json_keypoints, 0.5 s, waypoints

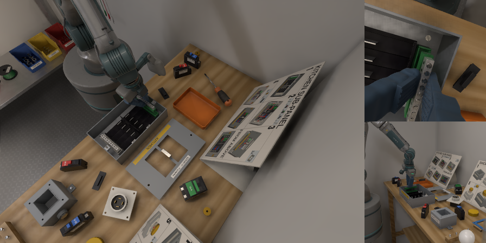R 388 -40 70, -1 17 -99, -4 98 17, 9. Base. Camera 781 -261 713, -30 34 -89, 76 65 -1
{"arm": {"points": [389.3, -60.3, 188.4, 389.0, -54.2, 67.7, 387.9, -25.9, 72.5]}, "base": [0.0, 0.0, 0.000]}

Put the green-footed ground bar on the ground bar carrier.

{"arm": {"points": [389.4, -58.9, 180.5, 389.4, -48.8, 60.5, 388.6, -28.9, 63.9]}, "base": [0.1, -0.1, 0.000]}
